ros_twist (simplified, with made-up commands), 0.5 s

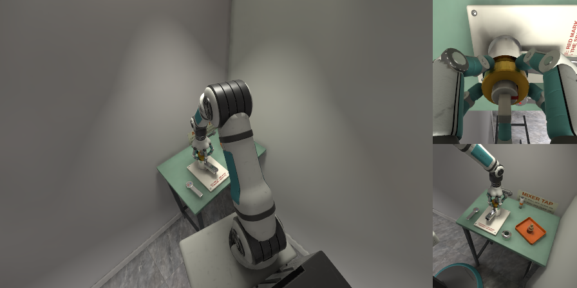R 586 -38 146, 0 0 -100, -80 60 0, 57, tips 0 -35 147, 33 -11 147, 22 30 147, -22 30 147, -34 -11 147. Base. Head -26 47. Camera 14 152 887, 61 -30 -74, -44 -90 0

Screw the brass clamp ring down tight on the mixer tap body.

twist: {linear: {x: -0.001, y: -0.001, z: -0.001}, angular: {x: 0.00, y: 0.00, z: -1.97}}
gripper: {position: 0.038}
thumb: {thumb_x: 0.000, thumb_y: 0.039, thumb_z: -0.015}
index: {index_x: -0.040, index_y: 0.014, index_z: -0.022}
middle: {middle_x: -0.033, middle_y: -0.046, middle_z: -0.022}
ring: {ring_x: 0.034, ring_y: -0.044, ring_z: -0.023}
little: {little_x: 0.051, little_y: 0.015, little_z: -0.021}
cmd_vel: {linear: {x: 0.000, y: 0.000}, angular: {z: 0.000}}
head: {pan: 0.00, tilt: 0.00}
